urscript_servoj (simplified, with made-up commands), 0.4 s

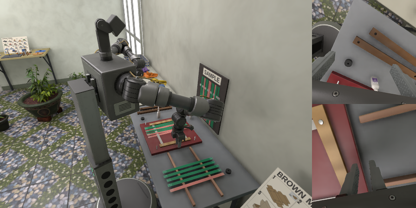R joints 72 39 -115 120 -64 -31 3, 354 -263 55, 2 0 -100, -29 -96 0, 21. L joints 99 43 -125 129 -63 -13 81, 386 296 177, 0 0 -100, 100 0 0, 110. Torso joints 930. Base. Camera -263 -936 908, 48 72 -51, 82 -57 -3
right: servoj([1.2521, 0.6889, -2.0060, 2.0875, -1.1085, -0.5454, 0.0547])
right: rq_move(206)
left: servoj([1.7218, 0.7537, -2.1875, 2.2512, -1.0931, -0.2252, 1.4089])
left: rq_move(0)
set_torso([0.930])
set_base([0.000, 0.000, 0.0000])

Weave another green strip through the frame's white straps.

right: servoj([1.1846, 1.0377, -2.0750, 2.1821, -0.9321, -0.6257, -0.2855])
left: servoj([1.7194, 0.7543, -2.1883, 2.2482, -1.0918, -0.2267, 1.4054])
set_torso([0.931])
set_base([0.000, 0.000, 0.0002])
